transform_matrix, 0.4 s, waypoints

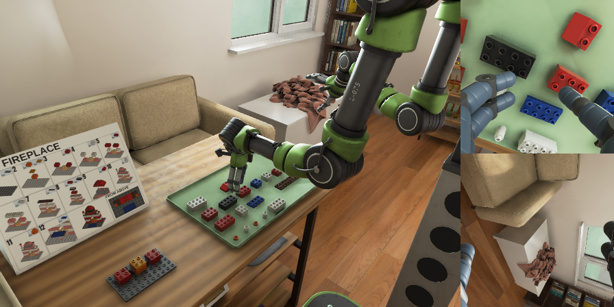R 538 -410 269, 83 -23 -50, 51 -4 86, 126, tips 0 -75 146, 12 74 147, -12 74 147. L 489 113 70, -1 2 -100, 40 -92 -3, 43, tips 0 31 145, 12 -30 147, -12 -30 147. Base. Camera -146 858 751, 58 -64 -50, -72 -69 4
right matrix: 0.218 0.506 0.835 0.538 0.973 -0.042 -0.228 -0.410 -0.080 0.861 -0.501 0.269; gripper: 0.126; thumb: 0.000 -0.075 0.146; index: 0.012 0.074 0.147; middle: -0.012 0.074 0.147
left matrix: 0.918 0.396 -0.013 0.489 0.397 -0.918 0.023 0.113 -0.003 -0.026 -1.000 0.070; gripper: 0.043; thumb: 0.000 0.031 0.145; index: 0.012 -0.030 0.147; middle: -0.012 -0.030 0.147
base: 0.000 0.000 0.000

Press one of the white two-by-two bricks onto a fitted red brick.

right matrix: 0.217 0.506 0.835 0.538 0.973 -0.043 -0.227 -0.411 -0.079 0.861 -0.502 0.269
left matrix: 1.000 -0.007 0.000 0.499 -0.007 -1.000 -0.003 -0.067 0.000 0.003 -1.000 0.057; thumb: 0.000 0.030 0.145
